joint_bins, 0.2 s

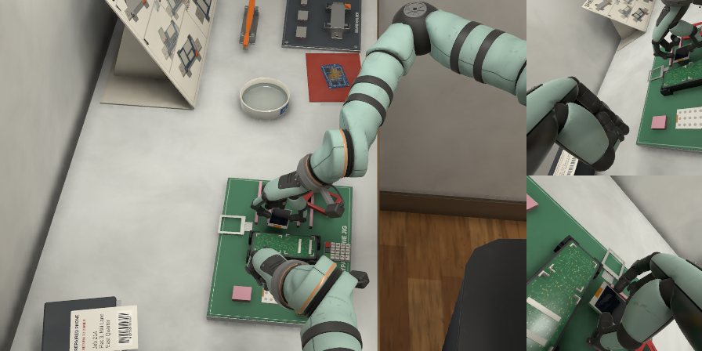R joints 79 53 -77 116 67 -91 113, 513 -105 39, 0 0 -100, 100 3 0, 18, tips 13 18 91, 15 60 92, 5 37 54. L joints 90 73 -80 127 65 -49 68, 490 104 142, 16 -13 -98, -76 62 -21, 0, tips 18 -37 68, 15 -38 104, 5 -37 63. Torso joints 205. Base. Camera 343 795 1185, 14 -65 -75, -97 -23 1

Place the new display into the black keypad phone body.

128 136 133 130 127 154 84 10 128 128 128 128 128 128 128 128 128 128 128 128 128 128 128 128 0 128 128 128 128 128 128 128 128 128 128 128 128 128
